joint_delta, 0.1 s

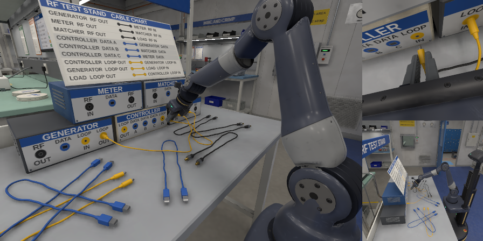R joints 15 31 85 19 28 -29, 636 -115 59, 62 0 -78, -1 -100 0, 12. Torso joints 376. Base. Camera 87 426 319, 63 -71 -33, -74 -67 2

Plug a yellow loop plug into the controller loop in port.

R497514483506493497488
